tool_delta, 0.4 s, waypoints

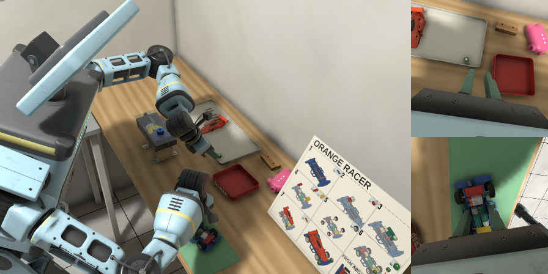R -46 1017 820, 1 100 0, -64 1 -77, 39. L 7 962 1122, 51 82 27, 45 2 -90, 24. Base. Camera 1039, -1 62 78, 100 2 0

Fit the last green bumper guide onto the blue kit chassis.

R500501503500501500491 L506468533518511473500
